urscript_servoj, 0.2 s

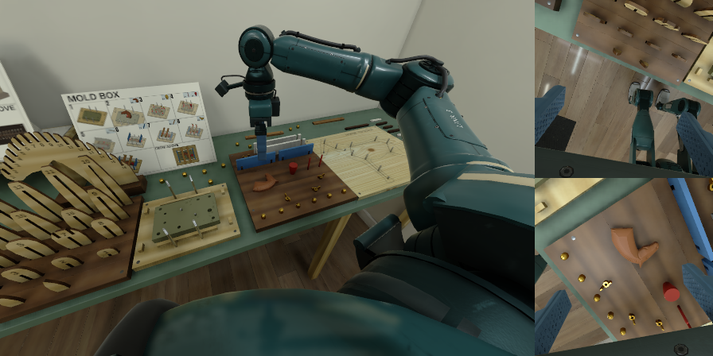R joints 103 50 -88 99 100 -101 -12, 463 -247 180, 0 -1 -100, 88 -48 1, 110. L joints -25 135 37 90 130 -93 25, 438 325 298, 0 0 -100, 0 -100 0, 110. Torso joints 373. Base. Head -31 43. Camera 100 -43 437, 62 -38 -68, -52 -85 0
servoj([1.8007, 0.8798, -1.5303, 1.7273, 1.7383, -1.7697, -0.2104]) # right
rq_move(0) # right
servoj([-0.4360, 2.3599, 0.6460, 1.5711, 2.2703, -1.6175, 0.4431]) # left
rq_move(0) # left
set_torso([0.373])
set_base([0.000, 0.000, 0.0000])
set_head([-0.5495, 0.7503])

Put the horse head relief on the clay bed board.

servoj([1.7999, 0.8778, -1.5300, 1.7212, 1.7421, -1.7724, -0.2150]) # right
set_head([-0.5477, 0.7499])
